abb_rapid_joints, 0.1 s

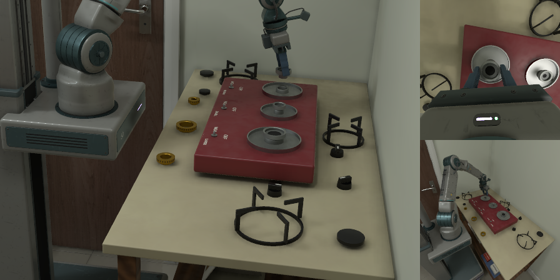R joints -57 38 -35 97 26 39 -2, 565 298 957, 24 6 -97, 24 -97 0, 46. Torso joints 522. Base. Camera 597 -1652 1627, -11 90 -42, 99 14 3
MoveAbsJ [-57.1,38.0,-34.8,96.6,26.2,39.2,-1.9], vmax, fine, tool0;
g_MoveTo 45.9;
Set_torso [521.9];
Set_base [0.0,0.0,0.0];

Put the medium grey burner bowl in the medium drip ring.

MoveAbsJ [-56.1,39.5,-33.3,97.4,27.2,36.7,-2.6], vmax, fine, tool0;
g_MoveTo 36.0;
Set_base [0.1,0.0,0.0];
